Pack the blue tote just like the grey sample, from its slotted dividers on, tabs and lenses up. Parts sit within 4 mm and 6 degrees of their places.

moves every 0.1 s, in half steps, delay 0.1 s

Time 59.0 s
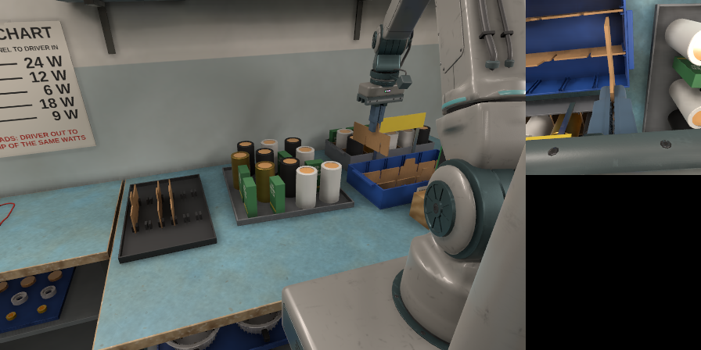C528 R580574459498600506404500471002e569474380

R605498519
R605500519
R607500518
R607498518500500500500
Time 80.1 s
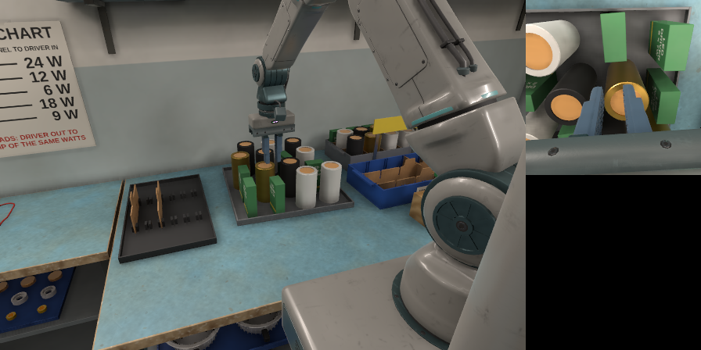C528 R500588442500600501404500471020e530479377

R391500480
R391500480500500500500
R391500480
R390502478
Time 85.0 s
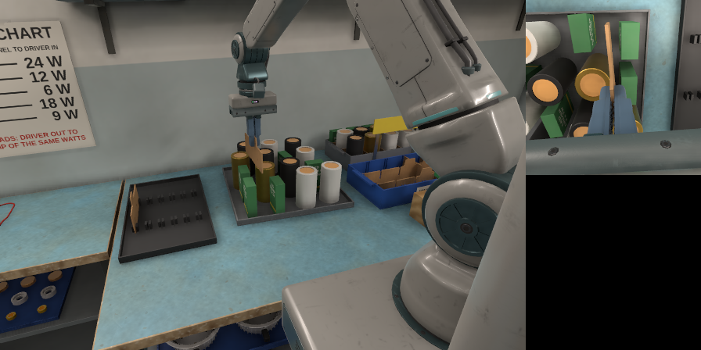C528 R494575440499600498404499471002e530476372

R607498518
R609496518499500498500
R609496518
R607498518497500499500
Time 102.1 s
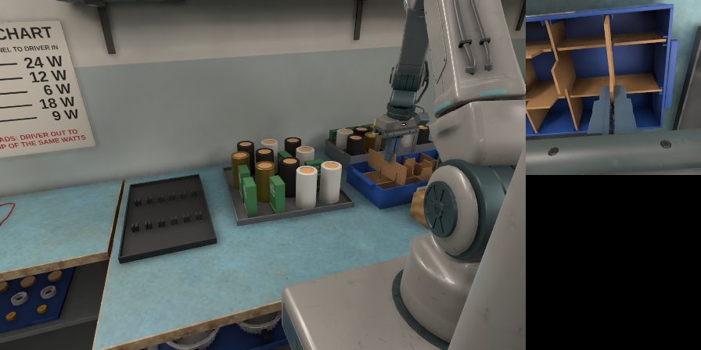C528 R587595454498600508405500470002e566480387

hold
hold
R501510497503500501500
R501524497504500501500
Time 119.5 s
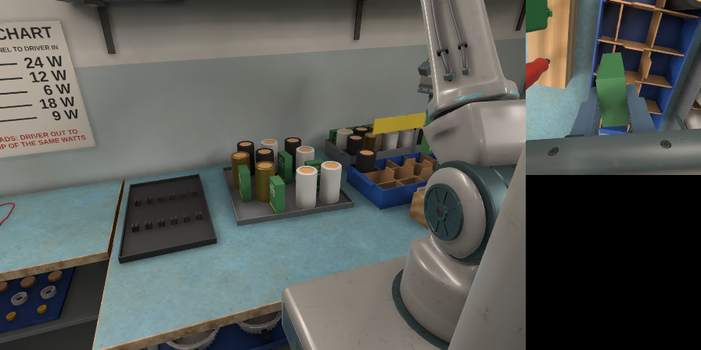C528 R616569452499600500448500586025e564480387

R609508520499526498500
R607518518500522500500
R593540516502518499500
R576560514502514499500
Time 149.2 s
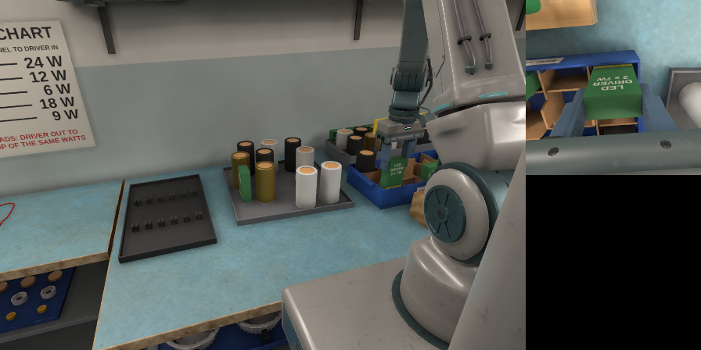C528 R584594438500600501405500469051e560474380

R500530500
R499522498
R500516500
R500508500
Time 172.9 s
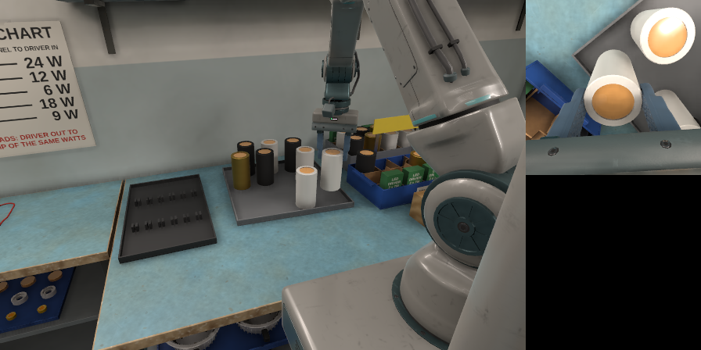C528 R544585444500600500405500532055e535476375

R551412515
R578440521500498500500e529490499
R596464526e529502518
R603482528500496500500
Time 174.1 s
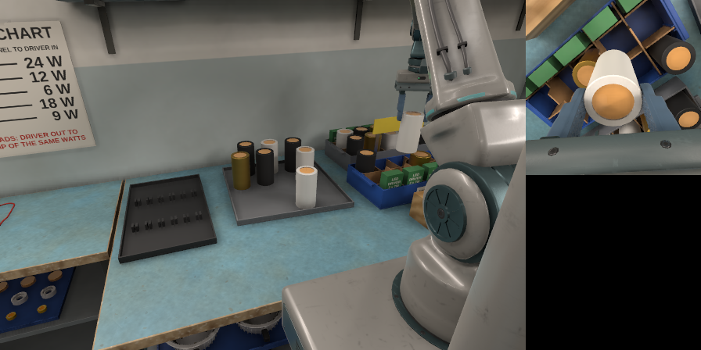C528 R603567459500600500403500526055e560480387

R605498527500496500500
R607500527
R605502527502496499500
R603506526
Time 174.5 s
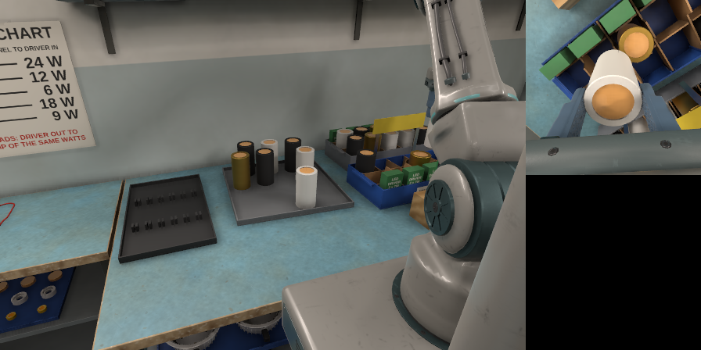C528 R626567466500600500403500524055e573489396

R596512524500498500500
R569520518500498500500
R539522511
R514512504
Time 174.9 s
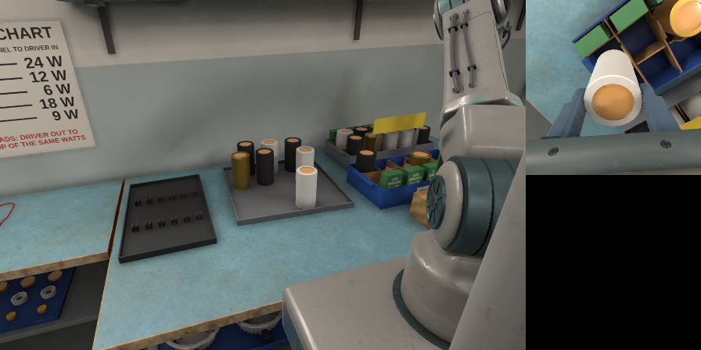C528 R644571470499600499402500522055e589502402

hold
hold
R499498498
R499500498
R500508500
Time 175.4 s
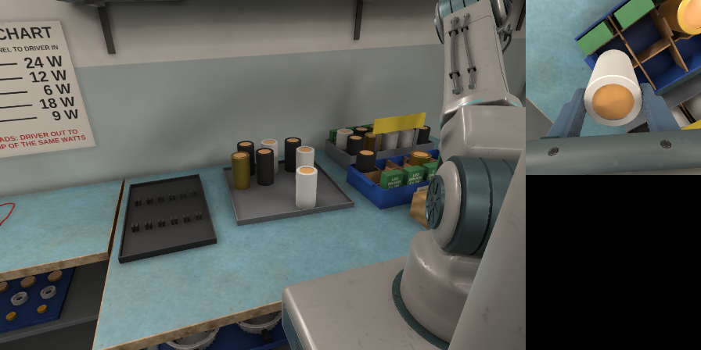C528 R645572470500600500402500522055e590504403

R498520501
R498534501
R498544501499500498500
R500554500
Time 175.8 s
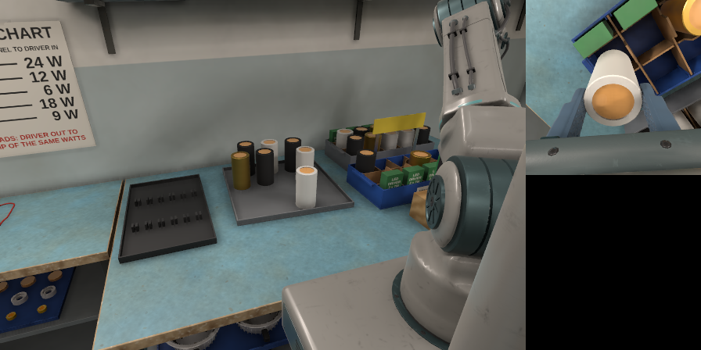C528 R645579471500600499402500522055e590506404

R500560500
R499558498e497524516
R499552498
R498538501
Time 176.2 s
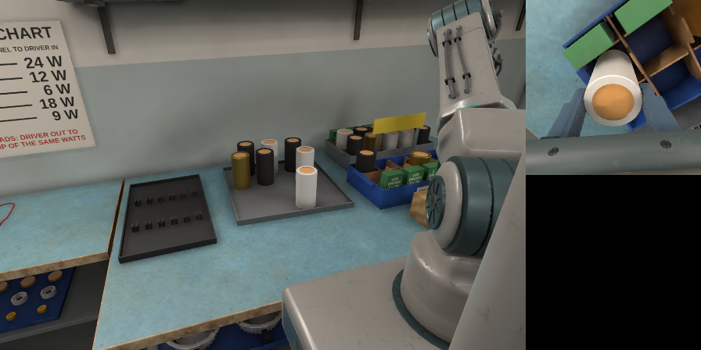C528 R645591471501600499402501522055e590509407

R499528498
R499518498
R498514501
hold
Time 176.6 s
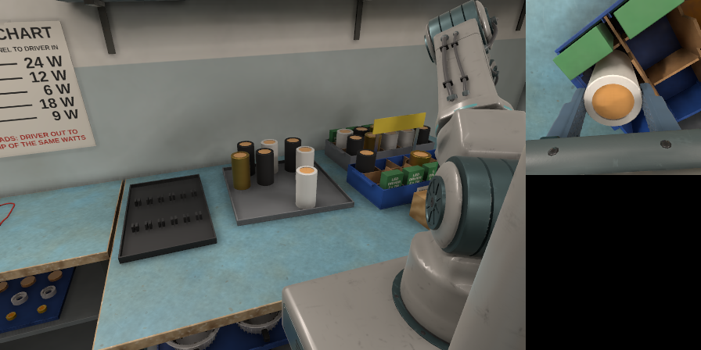C528 R645597471501600499402501522055e590512408

R500500500
hold
hold
R499500498500500500510
R499500498500500500507
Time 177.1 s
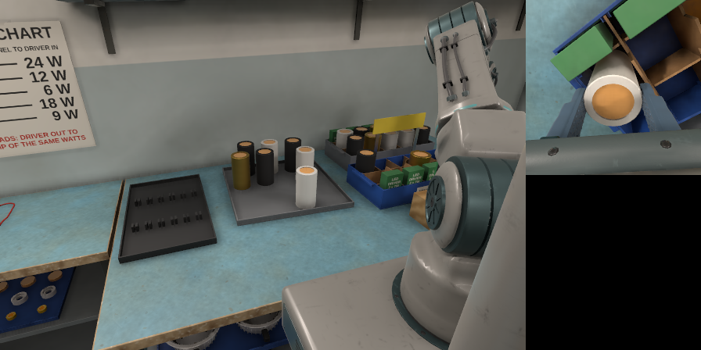C528 R645598471501600499402501522055e590513408

hold
hold
R500488500
R500466500
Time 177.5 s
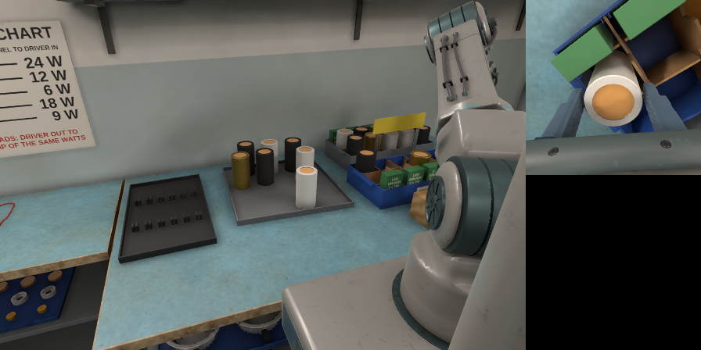C528 R645598471501600499402501522062e590513408

R488448502
R465440503
R435448502500500500512
R413464503502500499500
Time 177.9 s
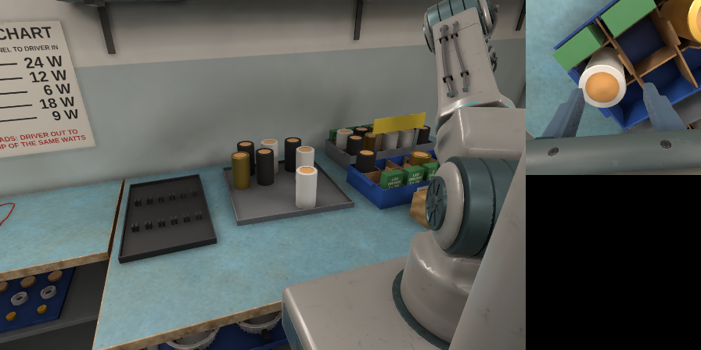C528 R640587471501600500402501522062e587507406

R398482503
R394494502502500499500
R394500502502500499500
R394502502502500499500e432474484
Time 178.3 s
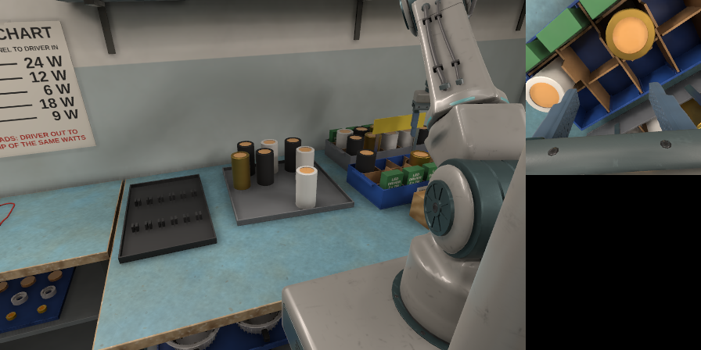C528 R618584472501600502402501522074e573497403

R394502502503498501500e432478484
R392502503504498501500e438480482
R394502502504500499500
R394502502
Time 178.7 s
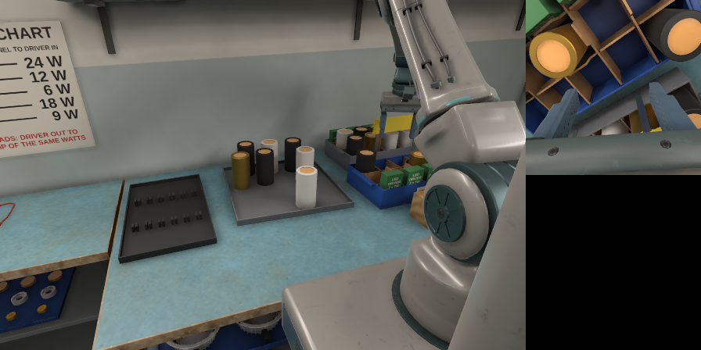C528 R594584472501600504402500521074e559492399

R392502505502500499500
R392502503504500501500
R394502502504500501500
R394502502504498499500
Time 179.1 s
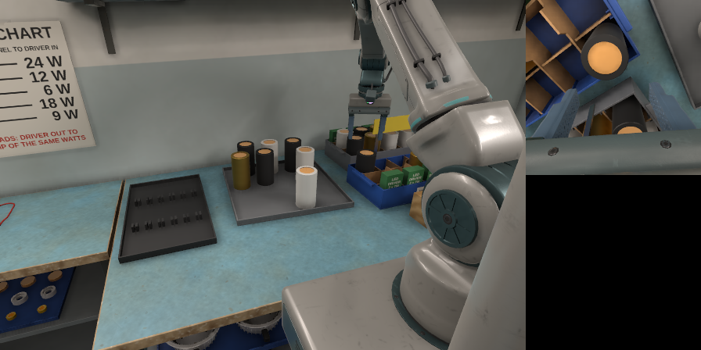C528 R571585473501600507402500521074e547489395

R394502504
R394502502502500499500
R396502502503500501500
R396504502503500501500e447512485
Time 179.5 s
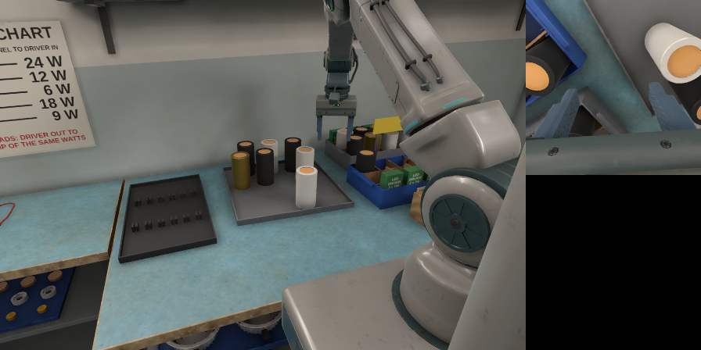C528 R548585473502600508402500521074e536489391

R411502503502500499500
R434502502
R465500501
R487500500
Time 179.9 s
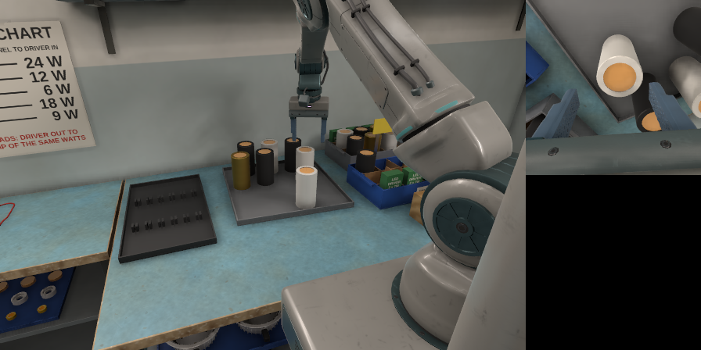C528 R530586474502600510402500521074e526492389

hold
hold
R500514500
R498528501503500501500
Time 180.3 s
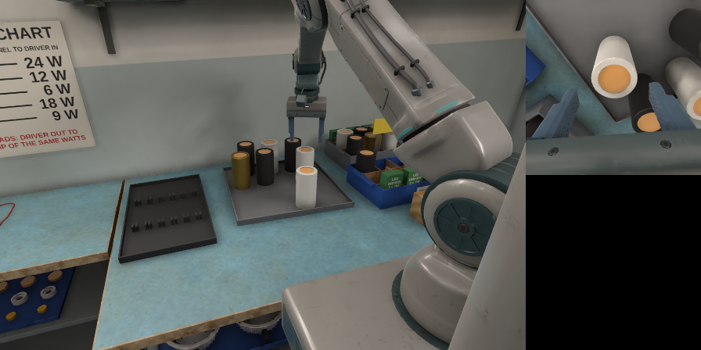C528 R530586474502600510402500521074e526492389

R498540501
R500542500
R500538500
R500530500
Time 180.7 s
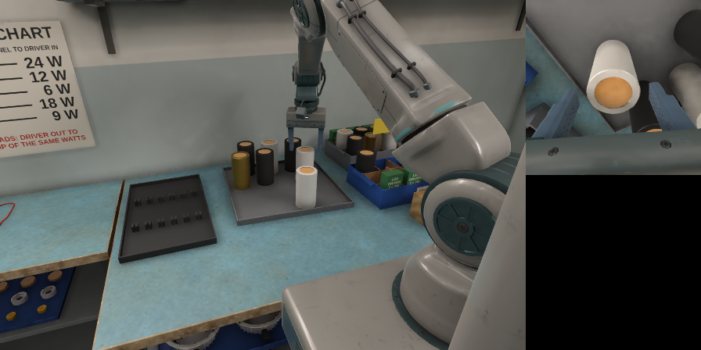C528 R529594474502599511402500521074e525495391

R500516500
R500506500
hold
hold
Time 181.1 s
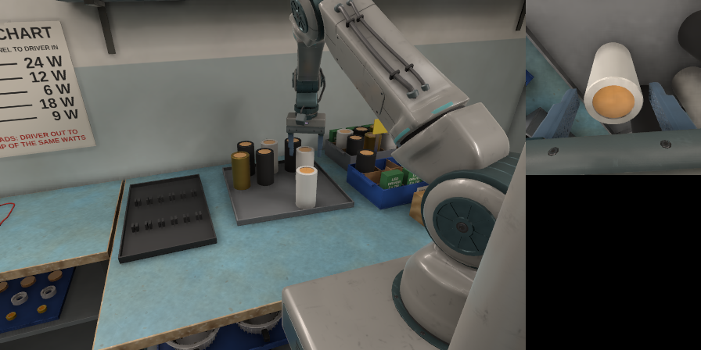C528 R529598474502599511402500521074e525496392

R500500500500500500460
R500500500500500500460
R500500500500500500460
R500500500500500500490
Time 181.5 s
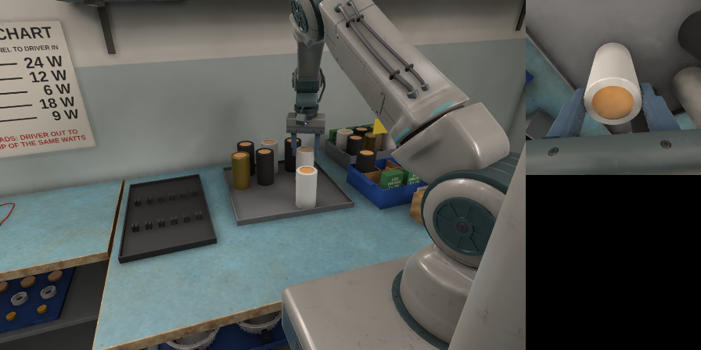C528 R529598474502599511402500521055e525496392

R500496500500500500490
R500478500500500500490
R500454500
R508426498
R518408492
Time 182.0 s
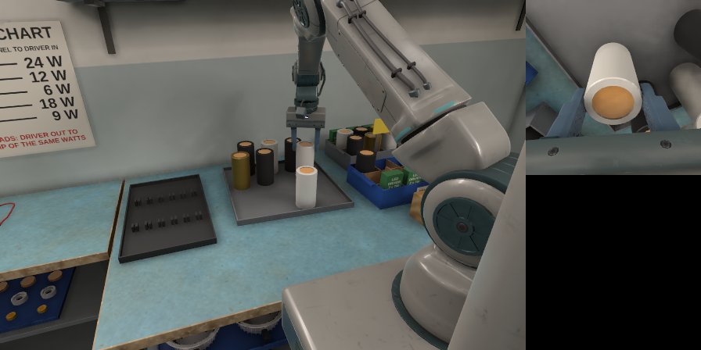C528 R529591474502599510402500521055e525494391

R541410483
R562426472
R579446464
R586460460e533460471
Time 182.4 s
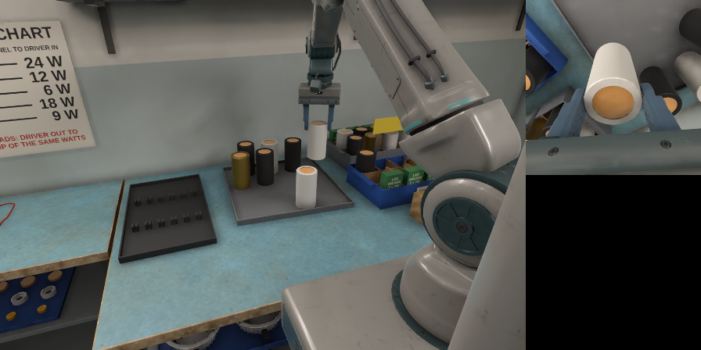C528 R540574469502599511402500520055e531484384

R588470459
R590476459
R594478458
R592480458
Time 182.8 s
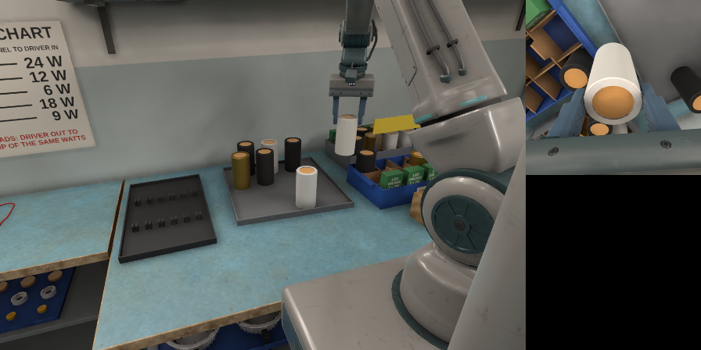C528 R559569460502599511402499521055e539476377

R588486459497502499500
R580496462
R559506473
R532512483
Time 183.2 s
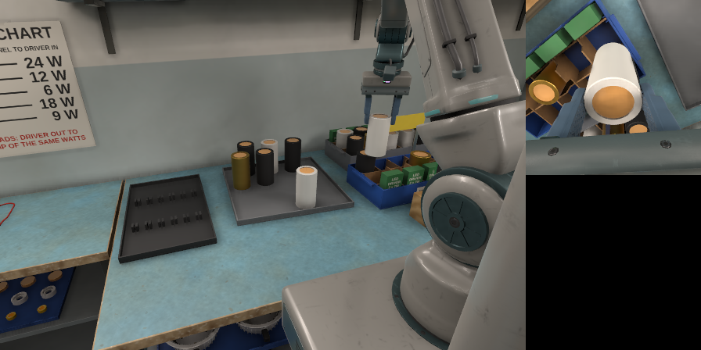C528 R577567452502599510402500521055e548471373

R513510494500500500500
hold
hold
hold
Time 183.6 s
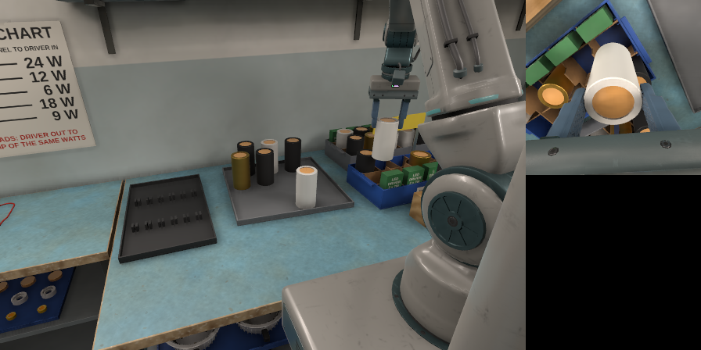C528 R580569451502599510402500521055e550471373

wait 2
R499510496
R498526494
R499540496
R499550498
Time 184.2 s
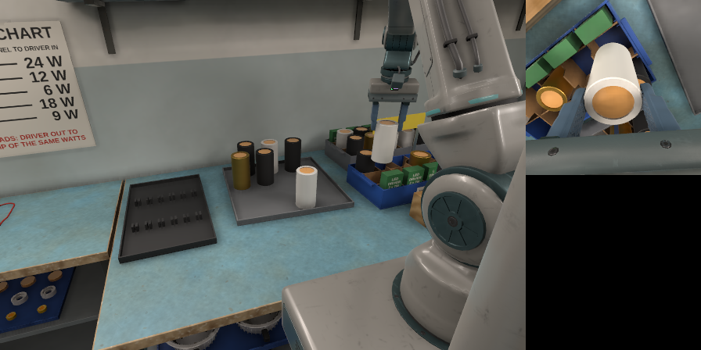C528 R580572450502599510402500521055e549471374

R499562498
R499568498
R500568500
R500560500
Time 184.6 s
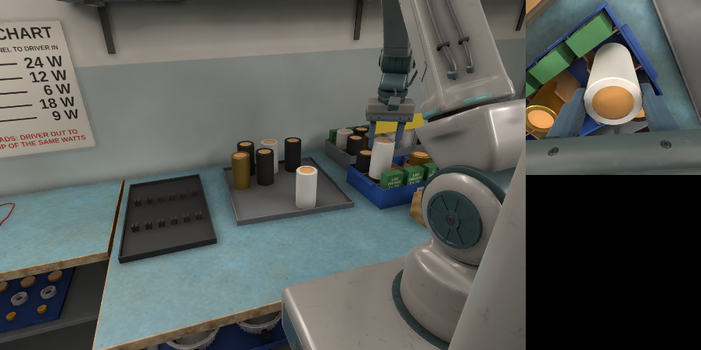C528 R579585450502599510402500521055e549475380

R499548498e496522527
R499534498
R500522500
R502516499
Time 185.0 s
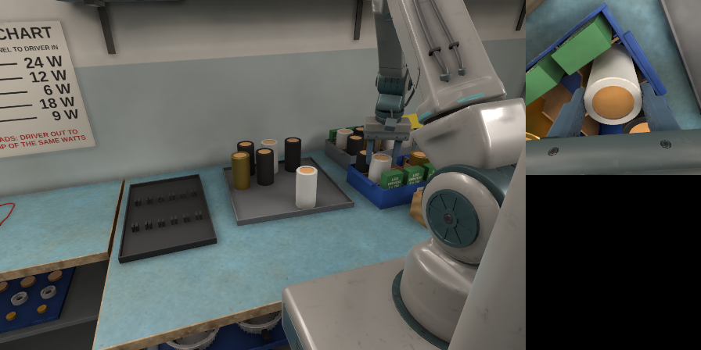C528 R579596450502599510402500521055e549480386

hold
hold
hold
R499502498500500500510
R499502498500500500507
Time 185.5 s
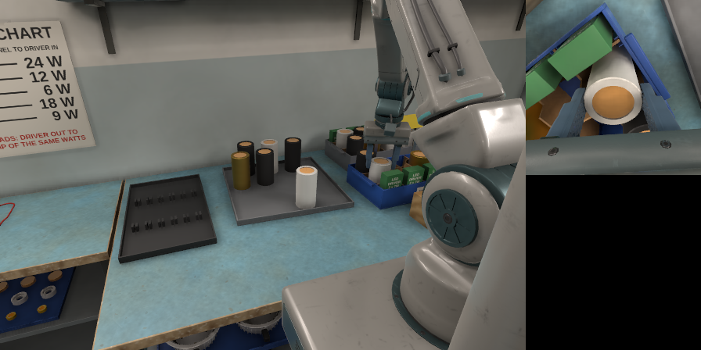C528 R580598450502599510402500521055e549481387

hold
R500500500
R500486500
R500462500
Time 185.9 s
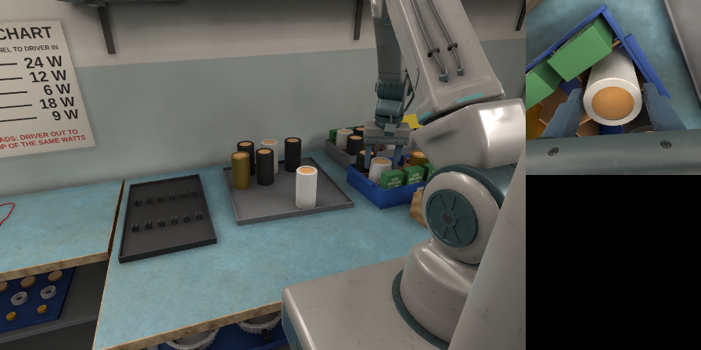C528 R580599450502599510402500521062e549481387

R493446504
R483442507
R457452518502502499512
R428468529504504499500
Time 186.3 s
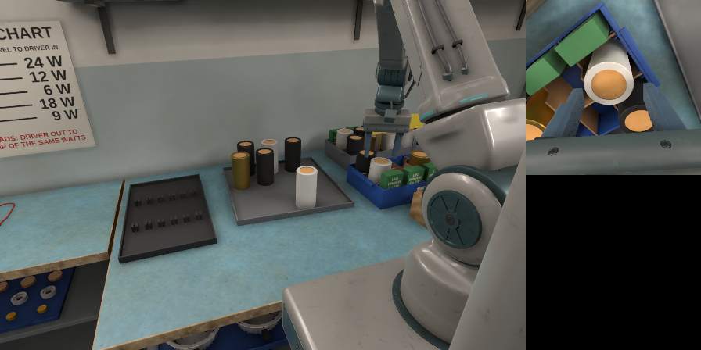C528 R578589451502599510402500521062e548477382

R403484539506506498500
R396496544506508498500
R396502544506508498500
R398502543506508498500
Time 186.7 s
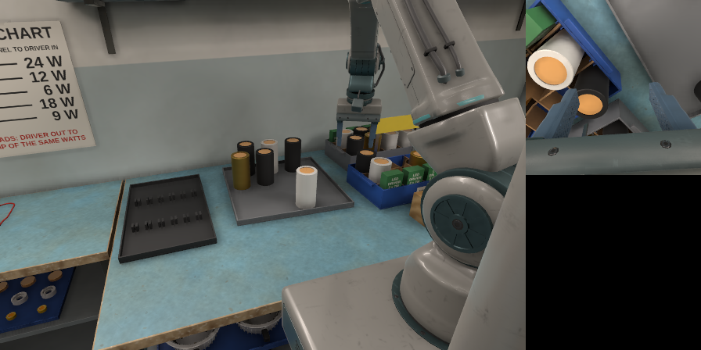C528 R559584458504599514403500526074e538478380

R396502542508508498500e436532504
R396504542508508499500e435536502
R396504542508508499500
R398504543508508498500
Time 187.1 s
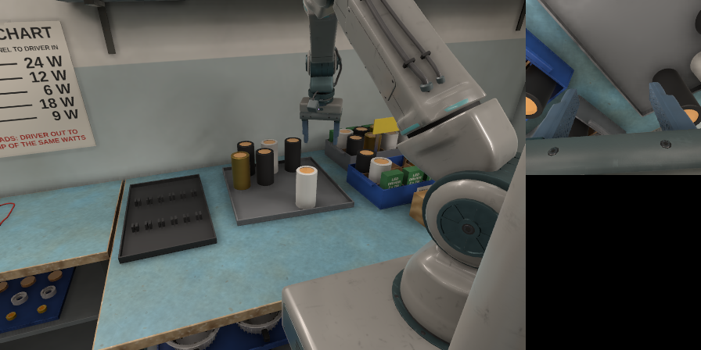C528 R537585468506598518405500532074e525485381

R398502543508508498500
R396504542508510498500
R398504541508508498500
R398504541508508498500
